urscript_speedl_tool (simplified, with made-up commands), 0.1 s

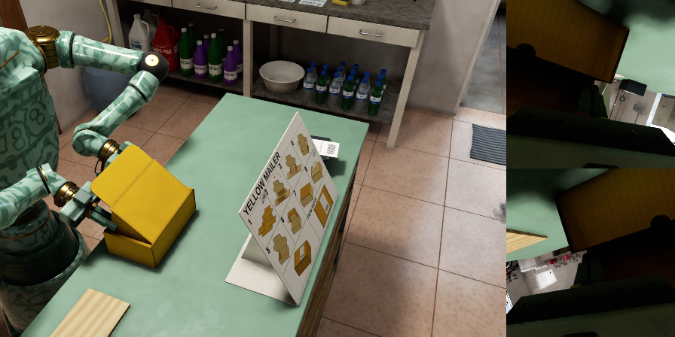R -340 846 771, 85 39 -34, 41 -10 91, 3. L -274 843 951, 87 39 -29, 27 11 96, 2. Base. Camera 950, 1 65 76, 100 -1 0

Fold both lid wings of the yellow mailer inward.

right: speedl(in_tool([0.004, 0.001, 0.000, 0.00, 0.00, 0.00]), a=5)
right: rq_move(212)
left: speedl(in_tool([0.000, 0.000, 0.000, 0.03, -0.01, 0.01]), a=5)
left: rq_move(213)
set_base([0.000, 0.000, 0.00])
